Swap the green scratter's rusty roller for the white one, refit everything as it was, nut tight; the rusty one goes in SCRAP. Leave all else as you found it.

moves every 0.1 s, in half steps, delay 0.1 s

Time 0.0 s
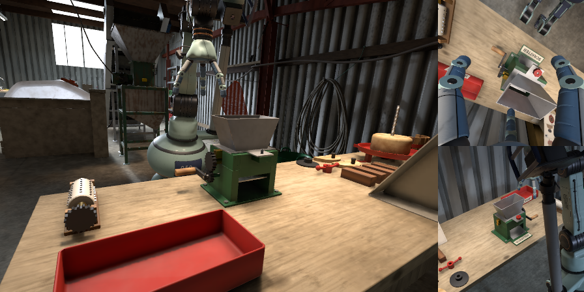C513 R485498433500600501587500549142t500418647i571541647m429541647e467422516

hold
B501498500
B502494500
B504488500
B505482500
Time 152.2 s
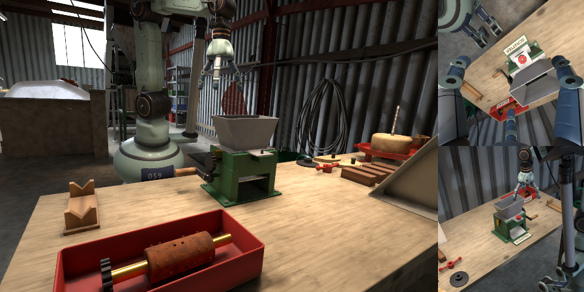C513 R498492451500600500581500441142t500418646i571541647m429541646e424420495

hold
hold
R500500500
hold
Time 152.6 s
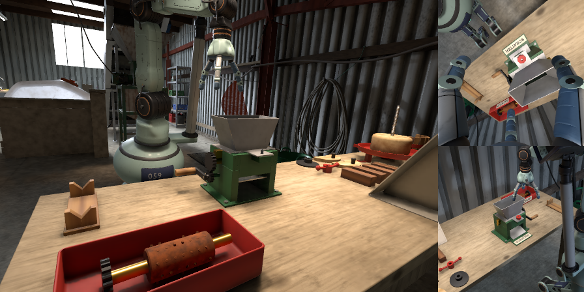C513 R498492451500600500581500441142t500418646i571541647m429541646e425420495

hold
hold
hold
hold
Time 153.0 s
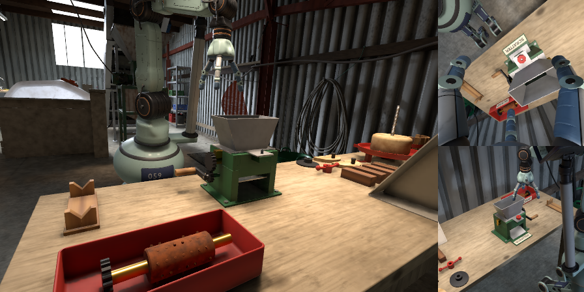C513 R498492451500600500581500441142t500418646i571541647m429541646e425420495

done
